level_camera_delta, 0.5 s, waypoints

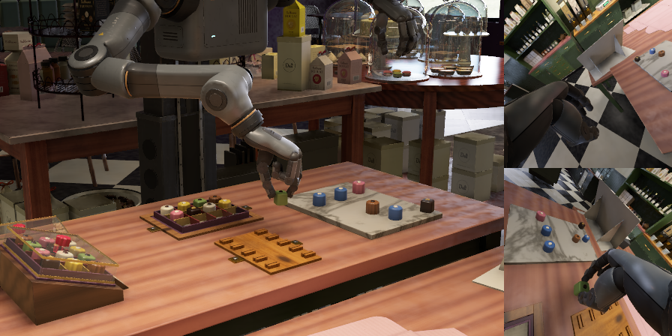R 53 428 1376, 1 100 -1, 99 -1 -14, 9, tips 17 28 123, 25 62 125, 6 44 66, -13 42 58. L 354 215 1888, 0 100 0, -72 0 70, 32, tips 17 -23 124, 26 -71 125, 6 -71 124, -15 -72 121. Camera 506, 0 27 96, 100 1 0

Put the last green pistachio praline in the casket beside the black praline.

R381500513500475499491t501506499i500494498m500500500r500499501 L500500500500500500500t500500500i500500500m500500500r500500500
